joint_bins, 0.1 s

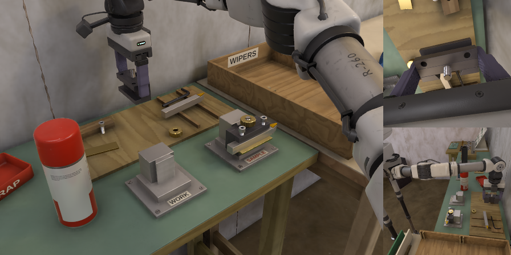R joints 43 106 -105 51 -68 89 109, 884 -205 907, 1 0 -100, 98 -22 1, 84. Torso joints 551. Base. Camera 291 246 1267, 57 -61 -55, -74 -67 -2

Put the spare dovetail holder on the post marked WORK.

140 132 133 152 128 126 115 171 128 128 128 128
